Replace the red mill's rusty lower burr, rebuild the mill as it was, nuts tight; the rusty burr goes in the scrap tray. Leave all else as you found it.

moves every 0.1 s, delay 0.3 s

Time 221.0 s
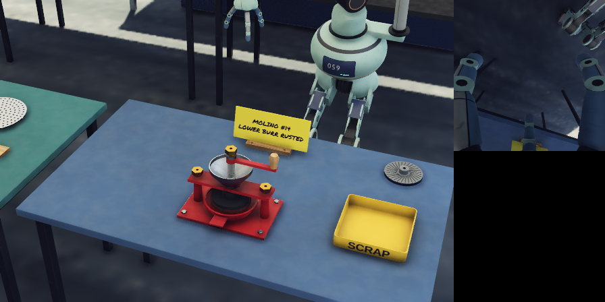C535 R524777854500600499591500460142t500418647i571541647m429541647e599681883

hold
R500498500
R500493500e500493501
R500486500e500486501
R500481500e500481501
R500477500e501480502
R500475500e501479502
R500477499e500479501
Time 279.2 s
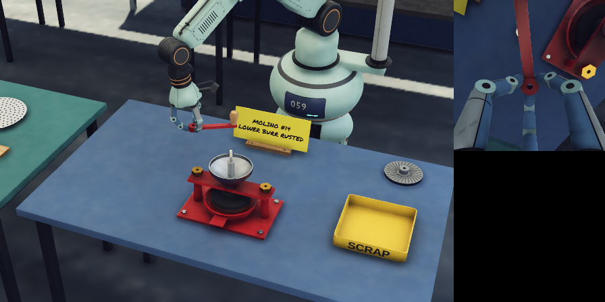C535 R478774671517598503461509408020t500482646i517508647m484509645e527670718

R486547521500489500500
R491547514501491500500
R495544507501493500500
R498538503
R500529501500499500500
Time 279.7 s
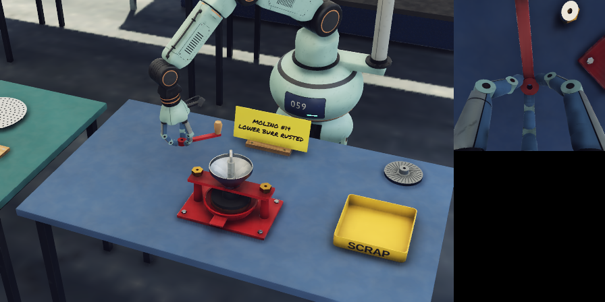C535 R469799686516599507485509402020t500482646i516508647m484509645e516681720

R502518501498500503500
R502508500496500507500
R502503500496500508500
R501501500497500507500
R501501501497500505500
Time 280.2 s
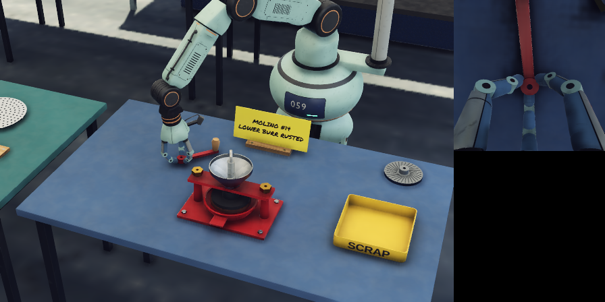C535 R468815687512599506489507401020t500482646i516509647m484509645e511692717

R501501501498500504500
R501500500499500503500
Ri474484481m524487486
hold
hold
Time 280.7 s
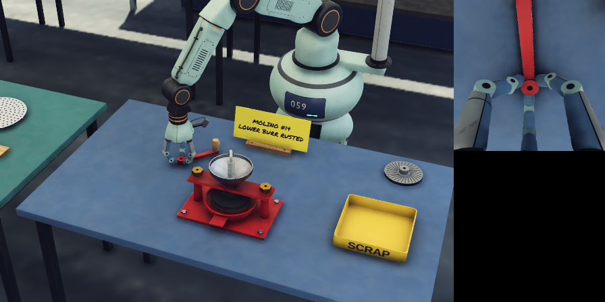C535 R468816687501600501489501401020t500483646i515509646m483509646e514687718

Rt500510495i486491492m513493494
Rt500501500i499500500m500499500
Rt500498500i502501500m498501500
R500499500t500496500i503502500m496502500
R500496500t500491500i508504500m493505500
R500491500t500490500i509505499m493505499
R500483500t500493501i506503500m496503500
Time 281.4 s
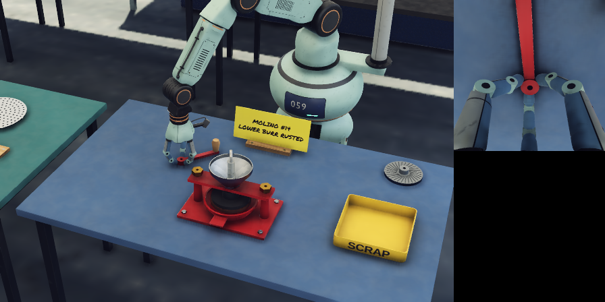C535 R468816687500600500489500401024t500481646i517510647m481510647e514687718

R500474500500501500500
R501462498500503500500
R503451494500506500500
R508448488500509500500
R512451482500511500500
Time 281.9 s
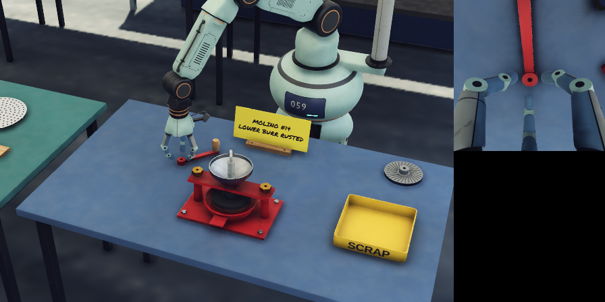C535 R468809687500600500489500401042t500471647i525515646m475515646e516682719

R516455476500512500500
R519460471500513499500
R522463467500515499500
R523467464500515500500
R525469461500515500500
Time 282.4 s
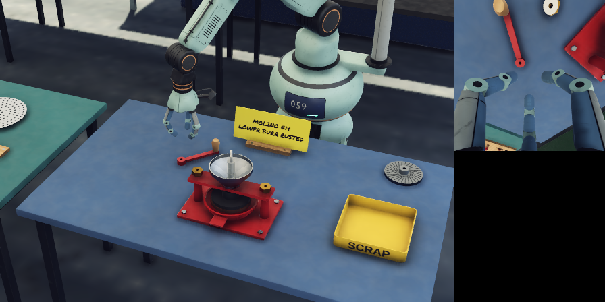C535 R473782679499600500472500404042t500471647i525515646m475514647e528666722

R526473460500516500500
R527477459500516500500
R528481458500515499500
R529484456500514499500
R529487455500513500500
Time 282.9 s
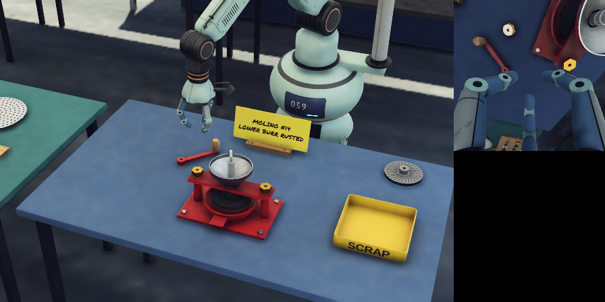C535 R487764660499600500446500416042t500471647i525515646m475514647e538662717

R529493456500511500500
R528500458499509500500
R521511469499507500500
R511522483499504500500
R504535493
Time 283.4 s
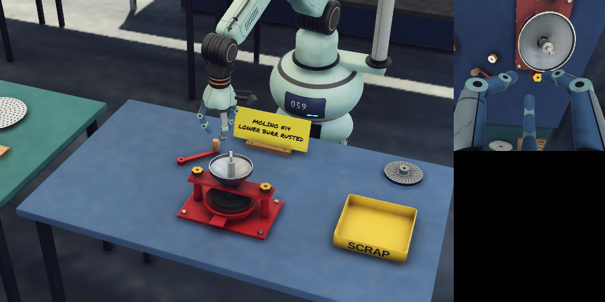C535 R502756636500600501427500432042t500471647i525515646m475514647e545667707

R501543498
R500544500
R500537500500500500500
R500527501
R500517501
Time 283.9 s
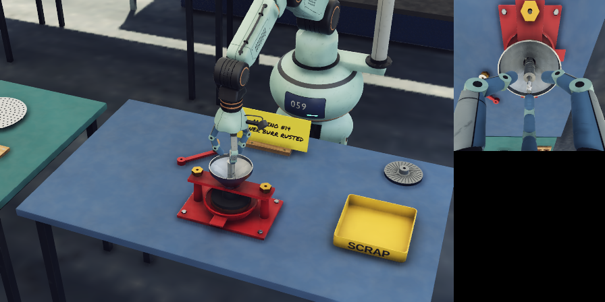C535 R509770627500600500422500438042t500471647i525515646m475514647e545677699

R500508500
R500502500
hold
hold
Rt500507500i495497500m505497500
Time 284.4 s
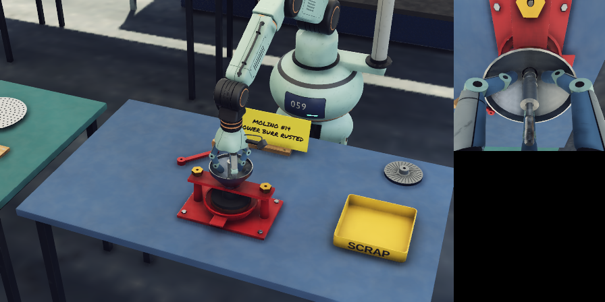C535 R509783627500600500422500438042t500471647i525515646m475514647e544682696

Rt500513500i490494500m510494500
R499500500t500513500i490494500m511494500
Rt500511500i490494500m511494500
Ri495497500m505497500
Rt500500499i498499500m501499500
Rt500505497i496497497m505497497
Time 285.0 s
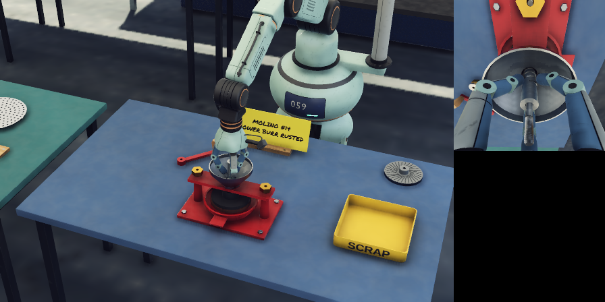C535 R508783627500600500422500438021t500483647i517510647m484509647e544682696

Rt500508496i491495495m510494495
R500500500t500509496m510494494
R500496500m509495495
R500490500i492495496
R500478500
R500466500
R500458500
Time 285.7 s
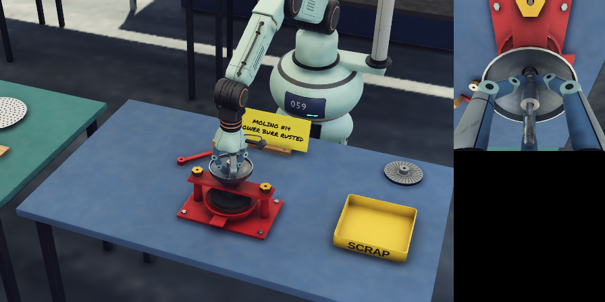C535 R508783627500600500422500438017t500485647i515509647m486508647e544682696

R500455499
R500453499
R500455500
R499454500
R500456500
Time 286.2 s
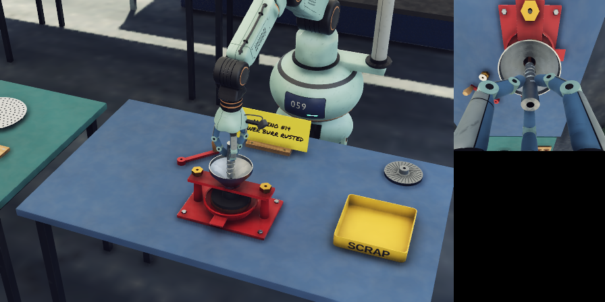C535 R508765627500600500422500438017t500485647i515508647m486508647e546674700

R501462504
R503470511
R507487527
R510502542
R512514550
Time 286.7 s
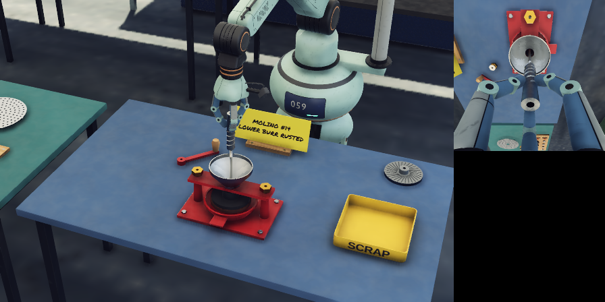C535 R509742627500600500422500438017t500485647i515509647m486508647e548668704

R513521550
R512526546
R511530544
R511534542
R511536540
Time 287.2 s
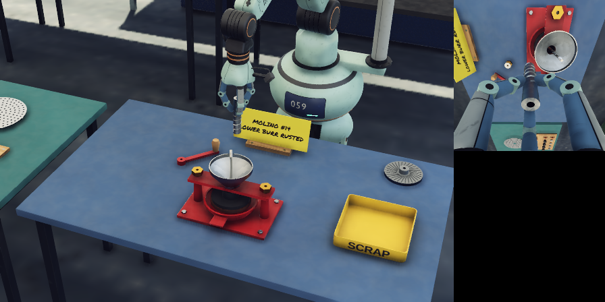C535 R514744649500600500422499438017t500485647i515509647m486509647e554652720

R509539536
R508542532
R507547528
R506548523
R504549516
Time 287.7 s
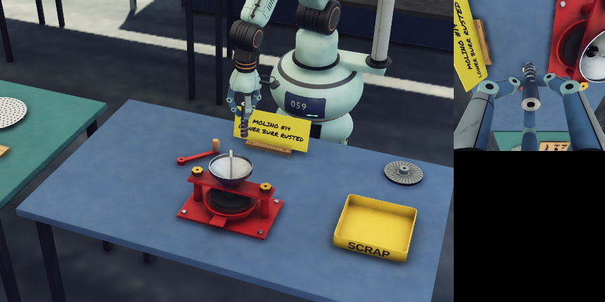C535 R519763670500600500422500438017t500485647i515509647m486509647e556647727

R503549511
R502541506
R501530502
R501518500
R500509500
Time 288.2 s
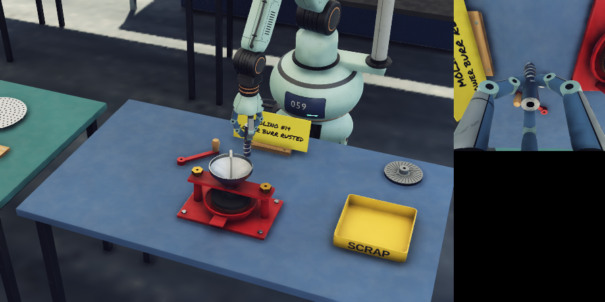C535 R522790682500600500422500438017t500485647i515509647m486509647e549654719

R500503500
hold
Rt500507497i491494495m508494496
hold
Rt500505498i493496496m506495497
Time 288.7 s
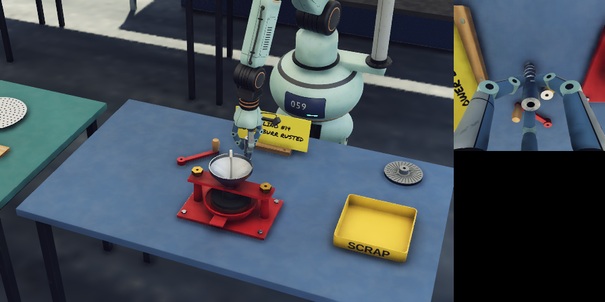C535 R522800682500600500422500438016t500485647i515509647m486508647e545660714

Rt500502499i498499499m502499499
R500499500t500499500i501501500m499501500
Rt500497500i503502500m497502500
R500498500t500495500i504502500m496503500
R500496500t500483499i514508499m486508499
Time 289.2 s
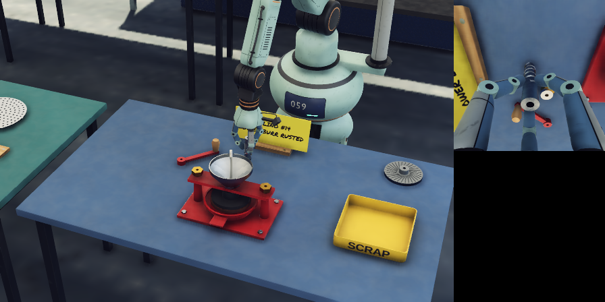C535 R522800682500600500422500438018t500484647i515509647m485508647e545660714

R500492500t500473500i523513500m478513500
R500484500t500466500i530517500m470517500
R500475500t500463500i534519500m467519500
R500462500t500465500i533519500m467519500
R499452498m477513499
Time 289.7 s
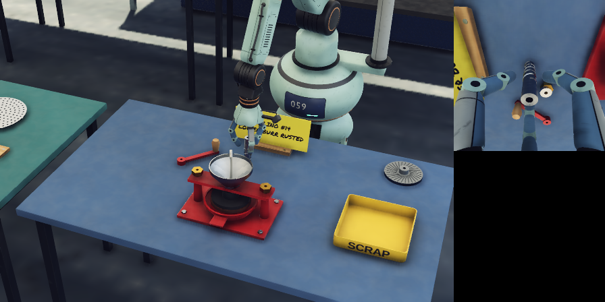C535 R522797682500600500422500438056t500463647i531518647m470518647e546659715

R497451490i512507499
R495452480t500494499
R492460469
R490467460t500498500
R488474455
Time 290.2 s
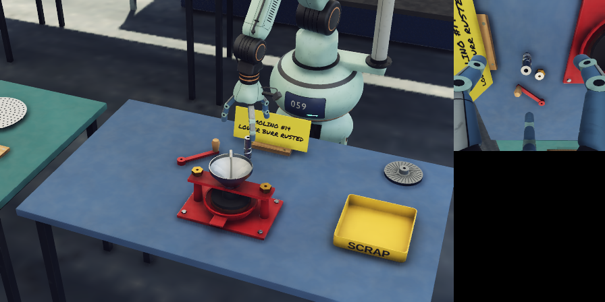C535 R521774679500600500422500438140t500423647i568539647m433539647e554648726

R488478452t500501500
R487483450
R487487448
R487492448
R487497449
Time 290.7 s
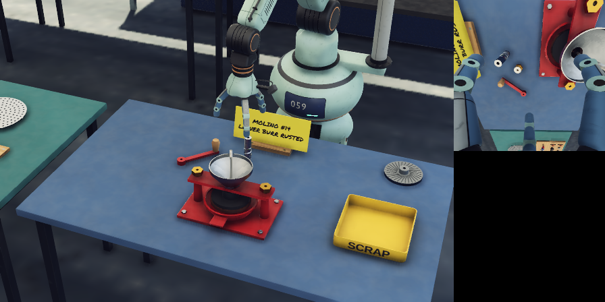C535 R516758657500600501422500438142t500421647i568539647m432539647e554650722

R488506455
R490515463
R495528479
R498537493
R500539500
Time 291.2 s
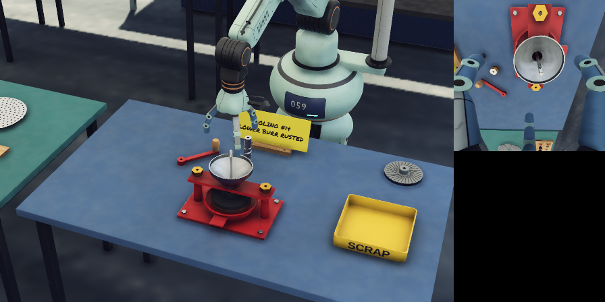C535 R509757630500600501422501438142t500421647i568539647m432539647e548667705

R500536501
R500526500
R500516500
R500507500
hold
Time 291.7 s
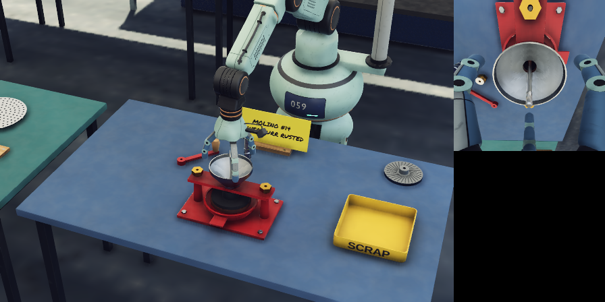C535 R508776627500600501422500438142t500421647i568539647m432539647e545678698

hold
Rt500506500i495497500m505497500
Rt500512500i490494500m510494500
Ri490495500
Rt500509500i491495500m509495500
R501500500t500500501i501500500m499500500
Rt500498501i496497501m505497501
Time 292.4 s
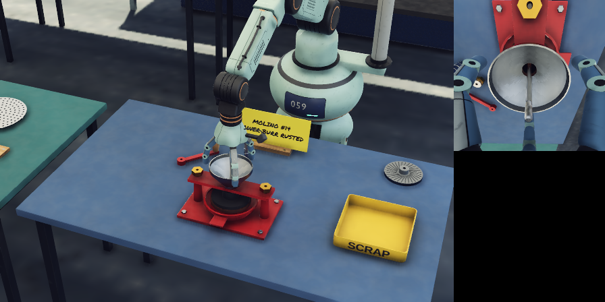C535 R508778627500600500422500438131t500427647i564537647m437536647e544680697

Rt500502502i491494502m510494502
Rt500505501i488493502m512493502
R500499500t500506501
R500496500t500509501i487493501m514493501
R500490500
R500477500
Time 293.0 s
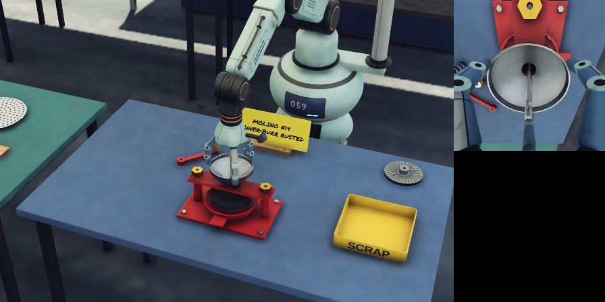C535 R508778627500600500422500438120t500430648i558533647m442533647e544680697

R500466500i487493501
R500457500
R500454500
R500454500
R500454500
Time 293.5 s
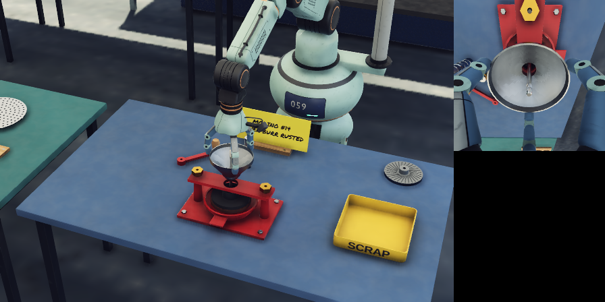C535 R509767627500600500422500438119t500431648i558533647m443533647e545676699

R501459501
R505466502
R521479507
R537491513
R548500518
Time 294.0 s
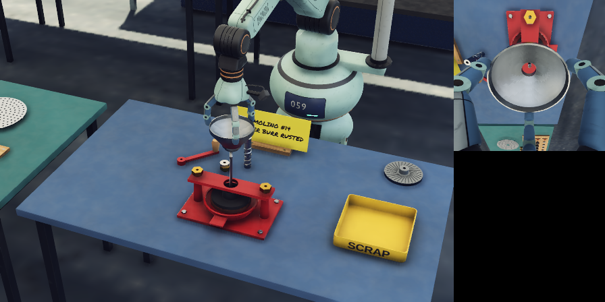C535 R509744627500600500422500438119t500431648i558533647m443533647e548669703

R552505520
R552510520
R550512519
R550514518
R551516519
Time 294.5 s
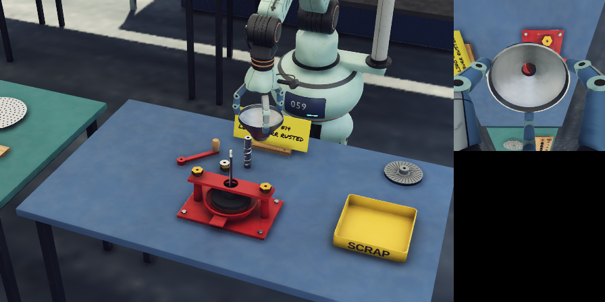C535 R531742635499600500422499438119t500431648i558533647m443533647e559656712

R550518519
R550520519
R548522518
R548524517
R547526517
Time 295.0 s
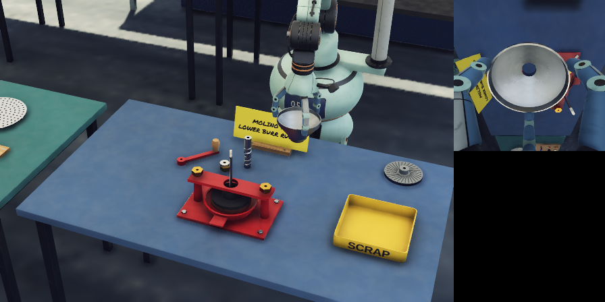C535 R559751646499600500422499438119t500431648i558533647m443533647e570647720

R544528517
R542532516
R540534515
R537539514
R533543513
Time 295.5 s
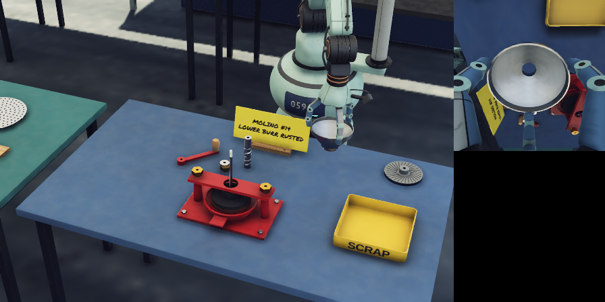C535 R584766655499600500422500438119t500431648i558533647m443533647e579646721

R525547510
R517547507
R509541504
R503531501
R500520500
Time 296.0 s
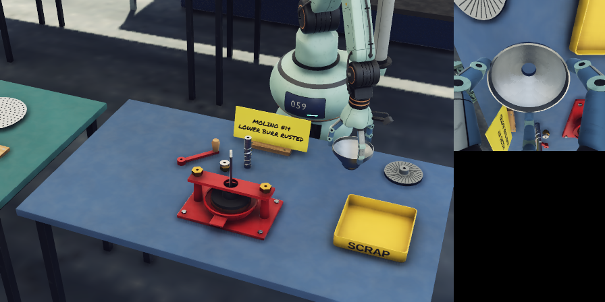C535 R601789662500600500422500438119t500431648i558533647m443533647e588654711

R500511500
R500503500
hold
hold
Rt500507501i490494501m510495501
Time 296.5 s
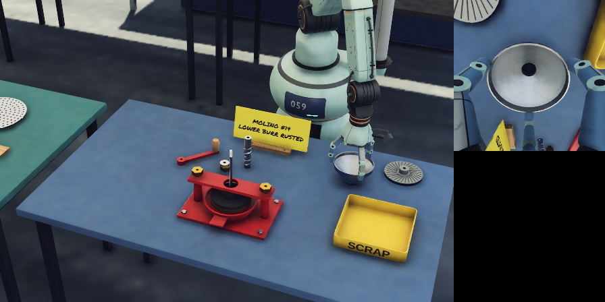C535 R603802662500600500422500438119t500431648i558533647m443533647e591663701

Rt500502500i497498500m503498500
Rt500499500i501501500m499501500
R500499500t500497500i503502500m497502500
R500496500t500495500i504503500m496502500
R500493500t500491499i509505500m490506500
R500488500t500493499i507504500m492505500
R500483500
R500482500t500499500i501501500
R500485500t500501500
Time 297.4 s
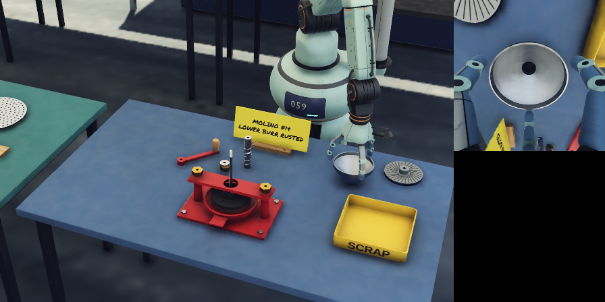C535 R603800662500600500422500438136t500423647i566537647m435537647e591662702

R500491500t500501500
hold
hold
hold
R496499498500501500500t500512500i490495500m510495500
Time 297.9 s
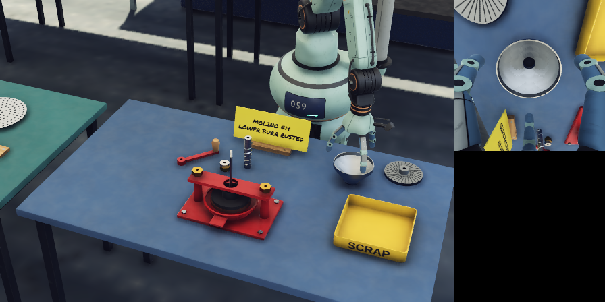C535 R603792662500600500422500438142t500421647i568539647m431539647e590657707

R491497494500502500500
R482494488500505500500i491495499m509495499
R474492484500508500500t500506499i492495499m508495499
R470490481500511500500t500504500i491494500m509494500
R466490478500513500500t500504500i490494500m510494500
R465490478500514501500t500506500i489494500m510494500
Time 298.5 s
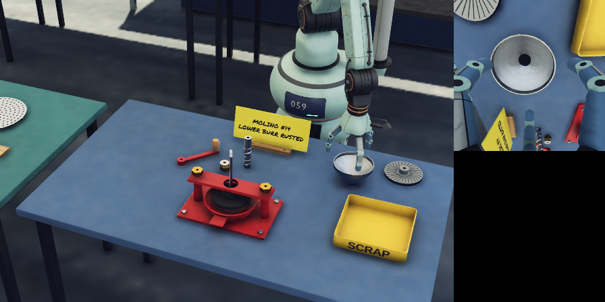C535 R599791660500600500419500441120t500433647i559534647m441534647e588657707

R465490478500516501500t500508500i490494500m510494500
R466490478500517501500t500508500i490494500m510494500
R466490478499518500500t500508500i490494500m510494500
R465490477499518500500t500508500i490494500m510494500
R466491478500518501500t500508500i489494500m511494500
